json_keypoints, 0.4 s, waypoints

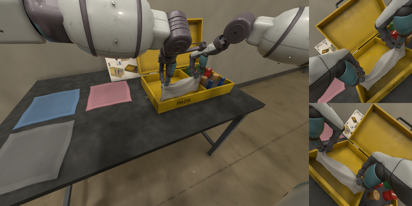R 683 -449 155, -1 -1 -100, 97 23 -1, 0, tips 21 47 154, 30 66 156, 5 65 155. L 675 -264 155, 0 -1 -100, -98 18 0, 0, tips 22 -47 154, 31 -66 156, 6 -66 151. Base. Head -22 42. Camera 255 -31 434, 69 -28 -67, -37 -93 0
{"right": {"points": [683.9, -448.0, 274.7, 673.1, -451.0, 154.8, 692.6, -446.4, 154.6], "thumb": [20.7, 46.8, 153.9], "index": [30.5, 66.1, 155.5], "middle": [4.9, 64.5, 154.5]}, "left": {"points": [674.8, -263.3, 274.7, 665.3, -262.2, 154.7, 684.9, -265.9, 154.8], "thumb": [22.5, -46.6, 153.6], "index": [31.4, -65.8, 155.9], "middle": [6.4, -65.6, 151.1]}, "base": [0.0, 0.0, 0.000], "head": [-0.384, 0.734]}

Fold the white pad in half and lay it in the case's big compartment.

{"right": {"points": [722.5, -447.9, 252.6, 710.9, -450.7, 132.8, 730.7, -446.0, 132.5], "thumb": [26.4, 84.9, 136.3], "index": [28.2, 40.9, 143.5], "middle": [6.5, 52.9, 148.2]}, "left": {"points": [712.5, -264.0, 254.2, 703.5, -262.0, 134.1, 723.2, -265.7, 134.3], "thumb": [25.9, -82.9, 137.4], "index": [28.0, -37.7, 142.6], "middle": [6.8, -62.7, 149.7]}, "base": [0.4, -0.3, 0.000], "head": [-0.382, 0.734]}
